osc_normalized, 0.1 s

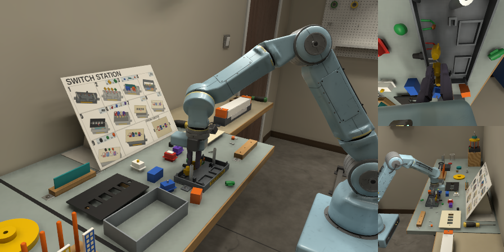R 500 244 41, 0 0 -100, -98 -19 0, 13. Camera 125 903 437, 49 -80 -34, -84 -54 5

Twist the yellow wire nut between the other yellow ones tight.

[0.002, 0.008, 0.000, -0.005, -0.003, -0.326, 0.72]
